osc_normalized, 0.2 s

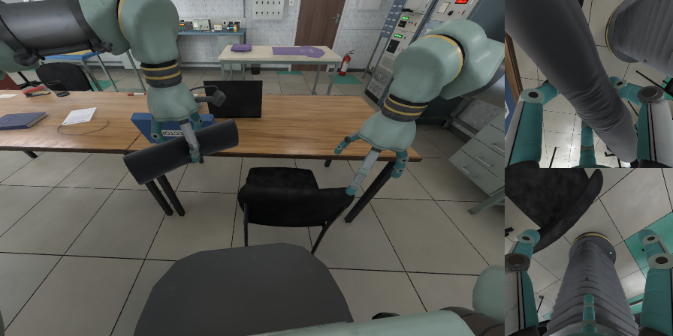R 372 -313 999, 0 0 -100, -96 -26 0, 142, tips 0 -82 146, 71 41 147, -71 41 147. L 442 111 1048, 0 0 -100, -85 -52 0, 54, tips 0 38 148, 27 -20 147, -27 -20 147. Base. Head -6 45. Camera 107 -10 1302, 70 -7 -71, -10 -99 0

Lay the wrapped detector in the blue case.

[0.000, 0.000, 0.000, 0.000, 0.000, 0.000, -1.00, 0.000, 0.000, 0.000, 0.000, 0.000, 0.000, 0.000, 0.000, 0.000, 0.000, 0.000, 0.000, 0.000, 0.000, 0.000, 0.45, 0.000, 0.000, 0.000, 0.000, 0.000, 0.000, 0.000, 0.000, 0.000, 0.020, 0.081, -0.018, 0.000, 0.000]
